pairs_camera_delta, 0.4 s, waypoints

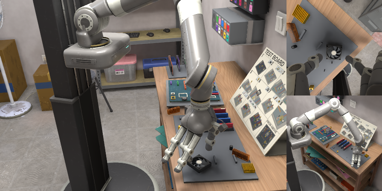R 191 189 1021, 7 89 46, -80 32 -50, 69, tips 0 -47 176, 30 125 157, 0 45 178, -30 125 156. Base. Camera 717, -7 -89 -46

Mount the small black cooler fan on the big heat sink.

position x=+1 y=+35 z=+19 rotation rx=-0.2 ry=+0.6 rz=+0.8 grip=+1 thumb thumb_x=+0 thumb_y=+0 thumb_z=+0 index index_x=+0 index_y=+0 index_z=+0 middle middle_x=+0 middle_y=+0 middle_z=+0 ring ring_x=+0 ring_y=+0 ring_z=+0 | base forward=+0 left=+0 turn_left=+0.0
